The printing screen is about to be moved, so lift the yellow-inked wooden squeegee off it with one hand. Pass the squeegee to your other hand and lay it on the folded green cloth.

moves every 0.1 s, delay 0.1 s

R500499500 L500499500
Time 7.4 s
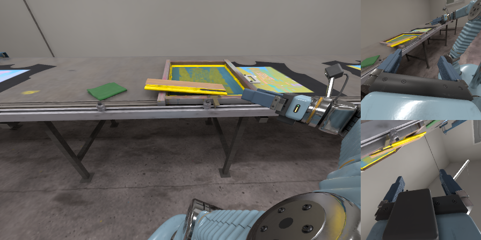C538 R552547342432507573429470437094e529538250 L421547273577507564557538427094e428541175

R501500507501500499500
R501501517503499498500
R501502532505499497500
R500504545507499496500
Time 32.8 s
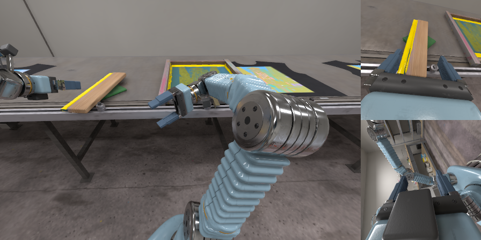C538 R481566338419524446520597513076e538535292 L394555374508542590600500491094e429550254

done
